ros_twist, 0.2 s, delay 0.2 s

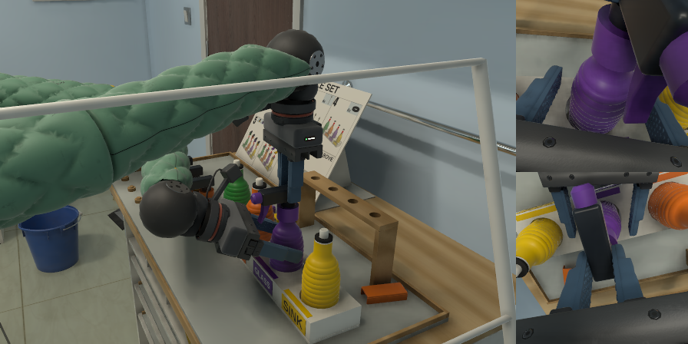R 885 -294 183, -1 0 -100, -30 96 0, 21. L 881 -294 89, 91 10 -41, 11 -99 0, 78. Base. Camera 751 -969 498, 11 92 -38, 99 -12 0

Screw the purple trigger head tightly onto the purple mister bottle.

right_twist: {linear: {x: 0.000, y: 0.000, z: 0.000}, angular: {x: 0.00, y: 0.00, z: 0.00}}
right_gripper: {position: 0.000}
left_twist: {linear: {x: 0.003, y: 0.003, z: 0.000}, angular: {x: 0.00, y: 0.00, z: 0.00}}
left_gripper: {position: 0.078}
cmd_vel: {linear: {x: 0.000, y: 0.000}, angular: {z: 0.00}}
